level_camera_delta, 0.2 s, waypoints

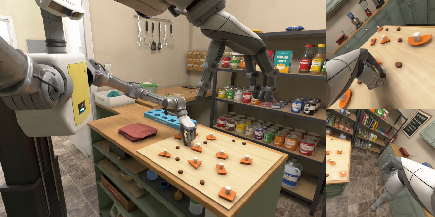R 131 79 372, 0 100 0, 99 0 10, 104, tips 9 -10 133, 25 112 135, 7 113 135, -11 113 131. L 133 490 982, 3 100 -4, -50 5 86, 8, tips 16 -32 134, 17 -67 136, 7 -47 80, -11 -43 71. Base. Camera 515, 0 28 96, 100 0 0

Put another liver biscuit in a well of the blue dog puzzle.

R500500500 L501500500500500500495t500498500i500506500m500500500r500500500 B500500500
